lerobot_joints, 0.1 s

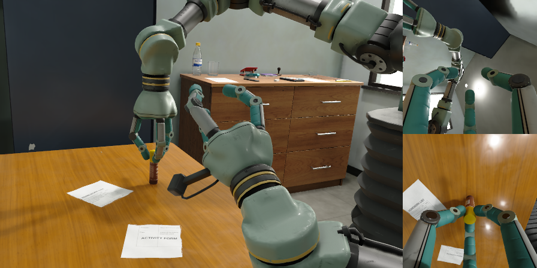R joints -47 123 14 95 -83 62 38, 445 -487 71, 0 1 -100, -77 64 0, 15, tips 0 -16 146, 14 8 146, -13 7 146. L joints 44 -5 -42 66 -55 67 -53, 491 -213 245, -15 -85 50, 90 10 43, 44, tips 0 30 147, 26 -15 146, -25 -15 146. Torso joints 245. Camera 810 234 341, -54 -80 -26, -83 55 6
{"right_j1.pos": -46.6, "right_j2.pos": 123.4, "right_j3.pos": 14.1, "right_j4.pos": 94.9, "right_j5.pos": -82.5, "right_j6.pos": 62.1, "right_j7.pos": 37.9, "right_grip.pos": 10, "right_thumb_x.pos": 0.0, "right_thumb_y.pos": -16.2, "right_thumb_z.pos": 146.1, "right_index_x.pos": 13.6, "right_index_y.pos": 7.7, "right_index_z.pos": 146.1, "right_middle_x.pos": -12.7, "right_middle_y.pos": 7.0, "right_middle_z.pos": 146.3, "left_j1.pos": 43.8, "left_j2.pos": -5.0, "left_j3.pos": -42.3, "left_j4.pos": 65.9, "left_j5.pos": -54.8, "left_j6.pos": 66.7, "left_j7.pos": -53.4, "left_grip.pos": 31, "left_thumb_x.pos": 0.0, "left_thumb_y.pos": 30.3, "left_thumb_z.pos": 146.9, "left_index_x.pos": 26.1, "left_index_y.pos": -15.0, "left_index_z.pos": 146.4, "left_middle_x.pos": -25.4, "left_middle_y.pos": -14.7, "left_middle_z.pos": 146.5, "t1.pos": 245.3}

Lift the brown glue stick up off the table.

{"right_j1.pos": -43.7, "right_j2.pos": 123.4, "right_j3.pos": 13.4, "right_j4.pos": 95.1, "right_j5.pos": -82.1, "right_j6.pos": 64.4, "right_j7.pos": 36.5, "right_grip.pos": 0, "right_thumb_x.pos": 0.0, "right_thumb_y.pos": -8.7, "right_thumb_z.pos": 142.8, "right_index_x.pos": 2.6, "right_index_y.pos": 1.5, "right_index_z.pos": 140.1, "right_middle_x.pos": -1.9, "right_middle_y.pos": 2.0, "right_middle_z.pos": 140.5, "left_j1.pos": 43.7, "left_j2.pos": -5.0, "left_j3.pos": -42.3, "left_j4.pos": 65.9, "left_j5.pos": -54.8, "left_j6.pos": 66.6, "left_j7.pos": -53.4, "left_grip.pos": 31, "left_thumb_x.pos": 0.0, "left_thumb_y.pos": 30.2, "left_thumb_z.pos": 147.2, "left_index_x.pos": 26.0, "left_index_y.pos": -14.6, "left_index_z.pos": 146.6, "left_middle_x.pos": -25.8, "left_middle_y.pos": -14.8, "left_middle_z.pos": 146.6, "t1.pos": 245.3}
